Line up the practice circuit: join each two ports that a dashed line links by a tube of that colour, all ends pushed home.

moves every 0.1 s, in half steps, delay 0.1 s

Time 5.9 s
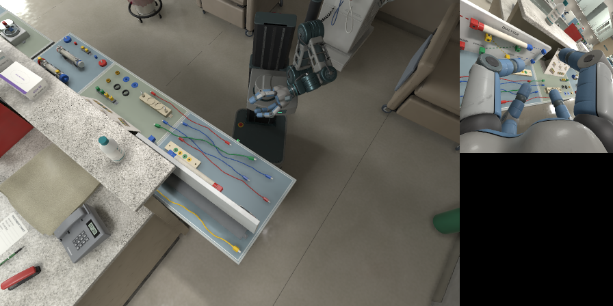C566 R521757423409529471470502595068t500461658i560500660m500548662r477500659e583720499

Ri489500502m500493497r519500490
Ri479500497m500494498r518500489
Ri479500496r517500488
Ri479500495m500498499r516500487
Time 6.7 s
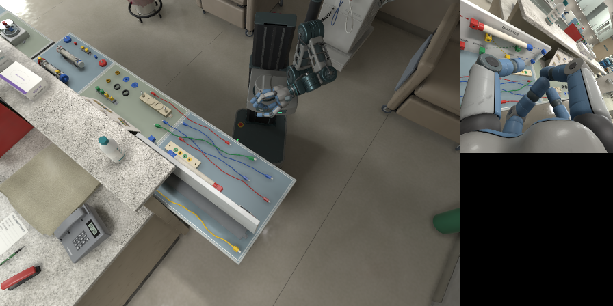C566 R521757423409529471470502595059t500461658i521500653m500539658r516500632e583720499

Ri482500490r507500488
Ri482500490r506500489
Ri482500490r506500489
Ri483500489r505500488
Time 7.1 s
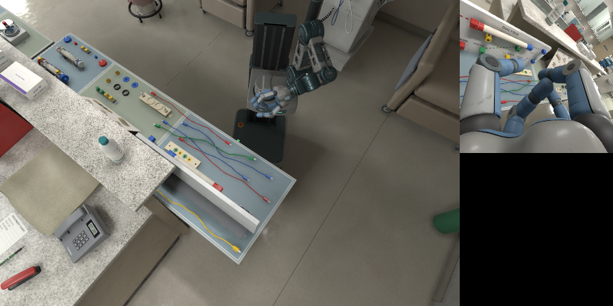C566 R521757423409529471470502595059t500461658i517500651m500539658r519500623e583720499

R499502499i483500489r505500488
R500510494504496496500i483500489r504500489
R500520486509492492500i484500488r502500490
R503532477513486488500i484500488r500500492
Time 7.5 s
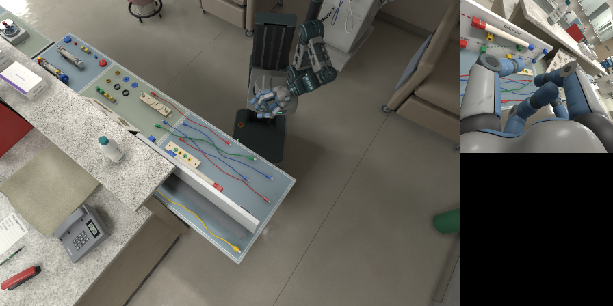C566 R521758423410531470469501595059t500461658i506500645m500539658r524500608e583720499

R502540470516482485500i485500487r499500493
R504548466519478482500i486500486
R502552462519476479500i488500487
R504554460520476478500i489500488
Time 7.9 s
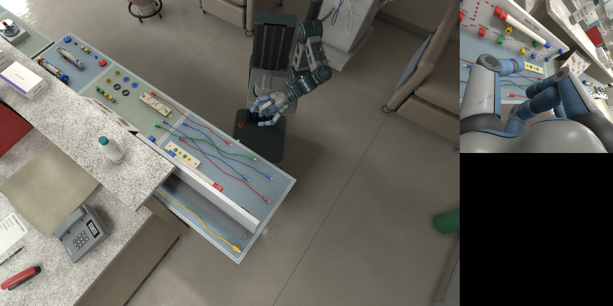C566 R522767416418545463456494590059t500461658i489500631m500539658r524500598e582720500

R504554460522476479500r500500501
R504554460522476479500
R504554460520476478500
R503554459520476478500
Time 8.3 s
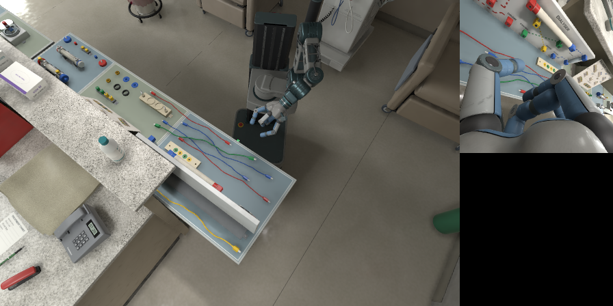C566 R523779408433562460441488580059t500461658i484500626m500539658r523500596e582720498

R501554460520476478500
R503554459520474478500
R501556458519472476500
R500556456518472478500
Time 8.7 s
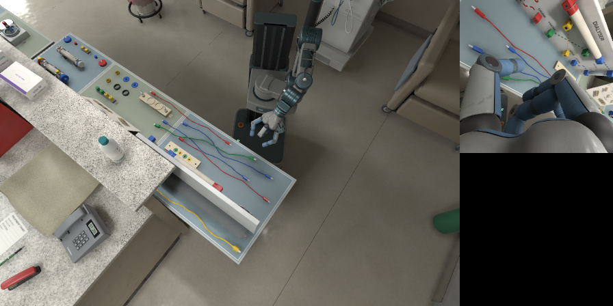C566 R524791399450577460426487566059t500461658i484500626m500539658r523500596e581720490

R497556453513472479500
R496556452510470479500
R493556452506468478500
R493554452503468477500
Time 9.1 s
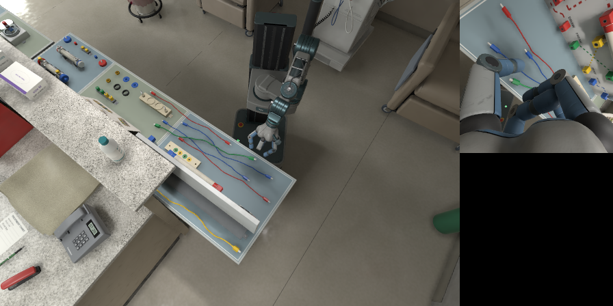C566 R525803389471587460413493548059t500461658i484500626m500539658r523500596e576720477

R492552450502468479500
R490552449499468479500
R490552449496466479500
R489550450494466479500
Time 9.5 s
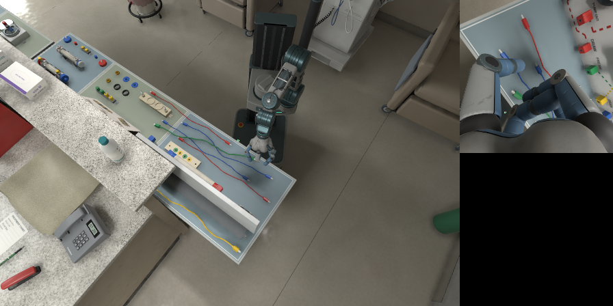C566 R524814379494590457404506527059t500461658i484500626m500539658r523500596e564720461

R489550450494468479500e413526428
R487552449494468479500e407534428
R490552449495468480500e403540427
R487552449495468480500e402548428
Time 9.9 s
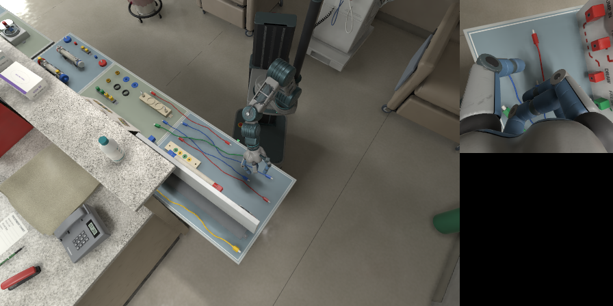C566 R523825369517588456402521503059t500461658i484500626m500539658r523500596e546725446

R487552449495468480500
R489552447494468479500
R490554446494468479500
R489558447495468480500
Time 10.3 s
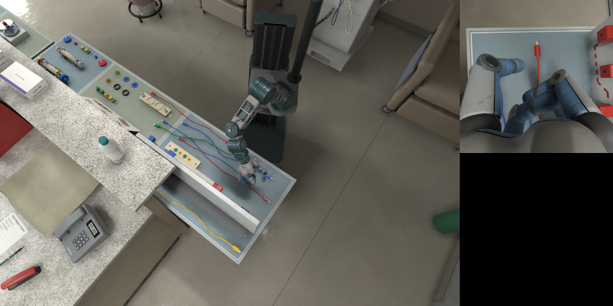C566 R521835358540583460408534480059t500461658i484500626m500539658r523500596e526736431

R490560449495470480500
R493560455495474483500
R494558464495478486500
R498548477497486491500
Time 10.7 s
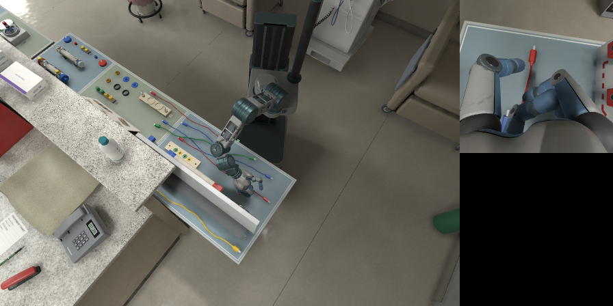C566 R519846349557575468419545461059t500461658i484500626m500539658r523500596e507754417

R500538489
R502522496499500499500
hold
hold
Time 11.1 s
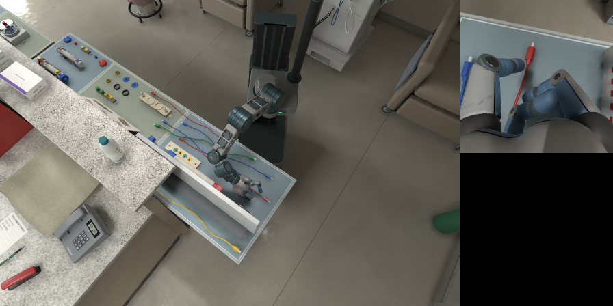C566 R520853347561573470423547457059t500461658i484500626m500539658r523500596e501764413

hold
hold
Rm500492502
Rm500485498
Rm500483496
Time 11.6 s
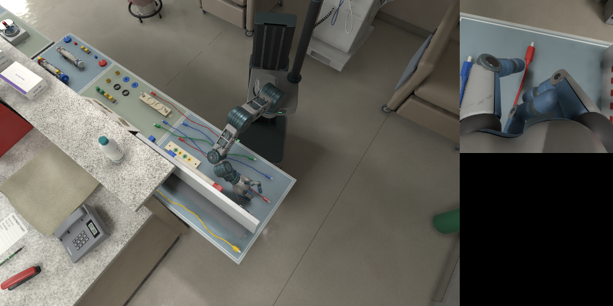C566 R519853346561573470423547457056t500461658i484500626m500536659r523500596e501764413

Rm500481494
Rm500483494
Rm500485495
Rm500486494
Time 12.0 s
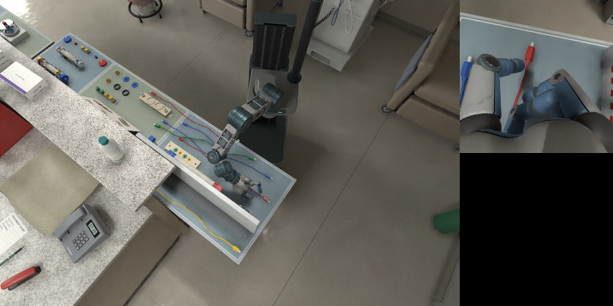C566 R519853346561573470423547457034t500461658i484500626m500515653r523500596e501764413

Rm500486494
Rm500486493
Rm500487493
hold
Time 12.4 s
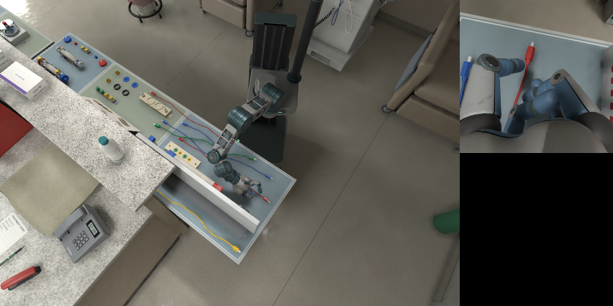C566 R519853346561573470423547457018t500461658i484500626m500499646r523500596e501764413

Rm500494496
hold
R501500499
R506502497
R509502495
R510504493
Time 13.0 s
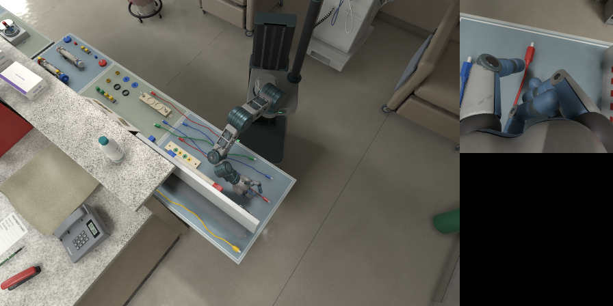C566 R520853346561573470423547457016t500461658i484500625m500496645r523500596e501765413

R510504493
R510504493
R510502493
R510502493
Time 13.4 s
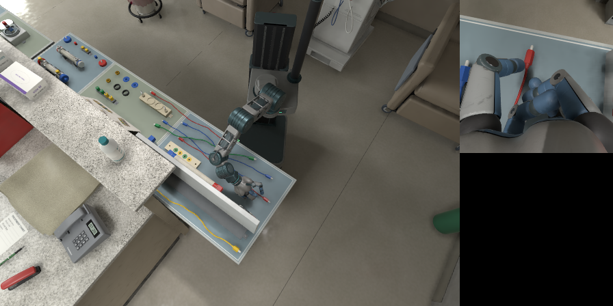C566 R522854345561573470423547457016t500461658i484500625m500496645r523500596e502765412

R510502493
R510502493
R509504495
R509504495
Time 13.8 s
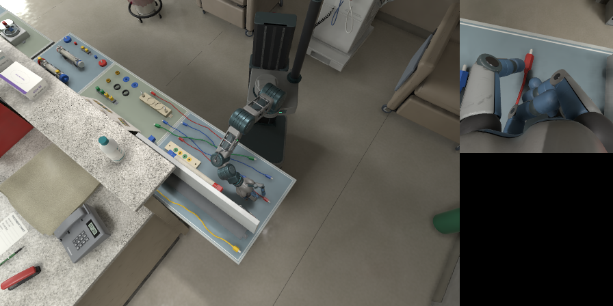C566 R524854343561573470423547457016t500461658i484500625m500496645r523500596e504766411

R509504495
R510504493
R510504493
R510504493
